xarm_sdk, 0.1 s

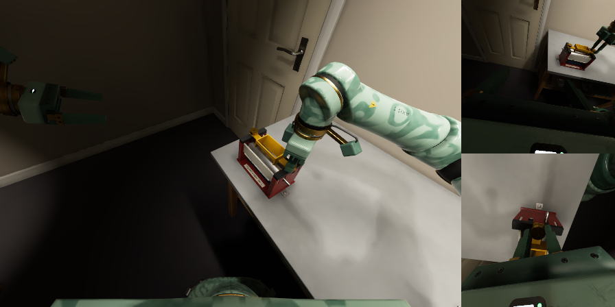R 430 -170 141, -1 -1 -100, -81 59 0, 27. L 537 354 250, 47 -77 -44, -86 -52 0, 110. Base. Head 0 50. Camera 177 0 486, 64 0 -77, 0 -100 0
right.set_servo_cartesian([430.4, -169.7, 140.5, -179.9, -0.7, -125.8])
right.set_gripper_position(211)
left.set_servo_cartesian([537.3, 353.6, 250.3, -180.0, -64.1, -58.9])
left.set_gripper_position(850)
base.move(0.0, 0.0, 0.0)
head.move(0.1, 50.0)

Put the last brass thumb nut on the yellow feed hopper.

right.set_servo_cartesian([430.6, -169.6, 138.2, -179.9, -0.7, -125.9])
right.set_gripper_position(135)
left.set_servo_cartesian([537.9, 353.4, 250.0, -180.0, -64.1, -58.8])
base.move(0.0, 0.1, 0.0)
head.move(0.1, 49.9)
